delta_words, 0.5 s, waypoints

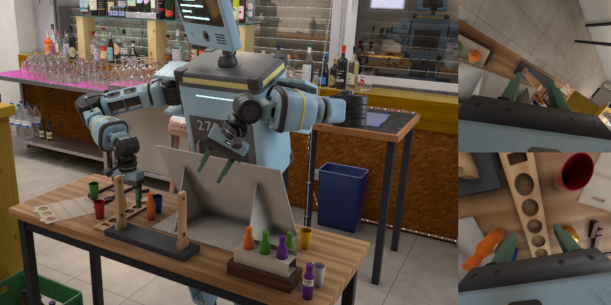R -350 739 1707, 0 100 0, -88 0 47, 74. L -44 486 1322, -47 89 0, -88 -46 12, 50. Base. Camera 791, 0 31 95, 100 -1 0

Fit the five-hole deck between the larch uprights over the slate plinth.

R right 0 L left 12 up 25 away 16 tipnear 27 cw 44 tipright 4 B500500500
